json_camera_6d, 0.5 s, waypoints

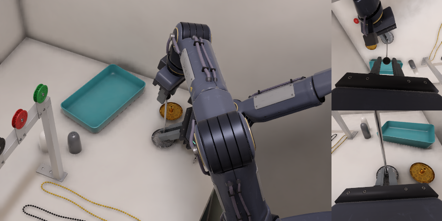R -3 65 1430, -82 23 52, 21 -72 65, 10. L 3 -41 1310, -24 51 83, -64 56 -53, 30. Camera 1137, 4 -66 -75
{"right": {"position": [-0.003, 0.065, 1.430], "rotation": [-0.525, -0.651, -0.549, 0.213, -0.725, 0.655], "gripper": 0.010}, "left": {"position": [0.003, -0.041, 1.310], "rotation": [0.731, 0.655, -0.191, -0.638, 0.557, -0.531], "gripper": 0.030}}

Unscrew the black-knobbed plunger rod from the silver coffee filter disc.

{"right": {"position": [-0.004, 0.066, 1.431], "rotation": [-0.523, -0.654, -0.547, 0.215, -0.722, 0.658], "gripper": 0.000}, "left": {"position": [0.002, -0.040, 1.310], "rotation": [-0.167, 0.880, -0.445, -0.986, -0.148, 0.078], "gripper": 0.030}}
